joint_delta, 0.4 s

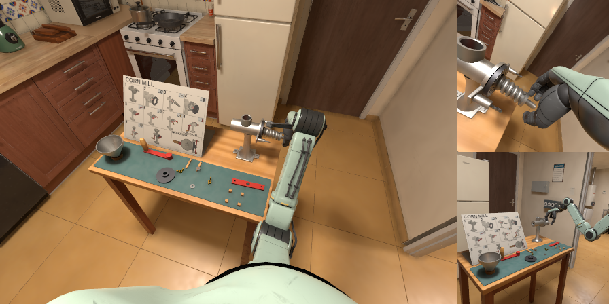R joints -9 31 106 6 -92 0, 716 149 159, 11 10 -99, 97 22 13, 39, tips 20 27 149, 30 86 150, 8 84 150, -13 48 79. Torso joints 585. Base. Head 31 49. Camera 97 41 739, 56 34 -75, 52 -85 0

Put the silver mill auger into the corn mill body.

R500500500500500500488t500506500i500492500m500493500r500500500 B500500500 E499500
